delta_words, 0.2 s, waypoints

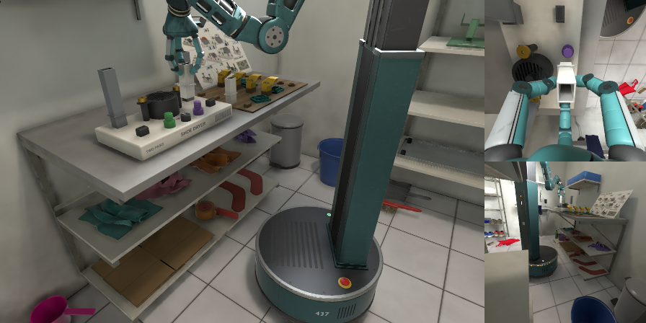R -176 199 893, -1 100 1, 41 1 -91, 25, tips 0 -20 152, 20 11 152, -17 10 151. Base. Camera 1199, -1 50 86, 100 2 0

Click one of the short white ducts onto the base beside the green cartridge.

R left 42 up 2 near 51 tipnear 1 tipright 1 close 15t500531481i463478471m535480473 B500500500
